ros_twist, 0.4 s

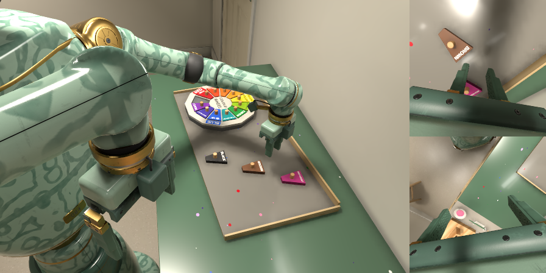R 411 -27 378, 1 0 -100, 0 100 0, 110. L 444 497 78, -1 0 -100, 25 97 0, 33. Base. Camera 616 -193 749, -39 63 -67, 86 51 -1

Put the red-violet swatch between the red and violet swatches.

right_twist: {linear: {x: 0.000, y: 0.000, z: 0.000}, angular: {x: 0.00, y: 0.00, z: 0.00}}
right_gripper: {position: 0.110}
left_twist: {linear: {x: 0.160, y: -0.063, z: -0.025}, angular: {x: 0.00, y: 0.01, z: -0.29}}
left_gripper: {position: 0.034}
cmd_vel: {linear: {x: 0.000, y: 0.000}, angular: {z: 0.000}}
